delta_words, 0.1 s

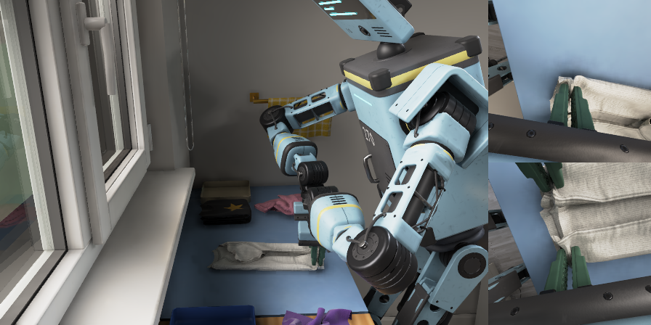R 187 630 1198, 0 98 -20, -100 2 6, 8. L 182 629 1099, -1 96 28, -100 -3 6, 7. Base. Camera 1416, -1 30 95, 100 3 0

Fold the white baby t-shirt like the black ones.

R left 9 up 28 tipaway 0 close 1 L left 7 up 27 away 1 tipnear 1 open 1
